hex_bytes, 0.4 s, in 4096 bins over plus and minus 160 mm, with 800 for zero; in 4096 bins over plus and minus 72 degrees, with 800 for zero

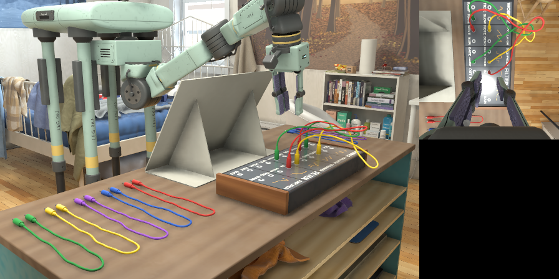R 192 163 975, 13 98 16, 75 0 -66, 31. Base. Camera 368, 0 24 97, 100 0 0

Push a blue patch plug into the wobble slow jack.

80480A7BA7ED7AD81ABEA800800800
